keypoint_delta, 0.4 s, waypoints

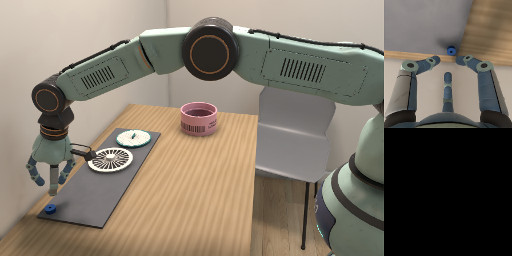R -347 508 663, -23 97 3, -57 -11 -81, 36, tips 0 -26 147, 22 13 146, -23 13 147. Base. Camera 598, 0 46 89, 100 -1 0

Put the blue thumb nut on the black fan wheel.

R494532491496500497501501504i500500500m500500500 B500500500
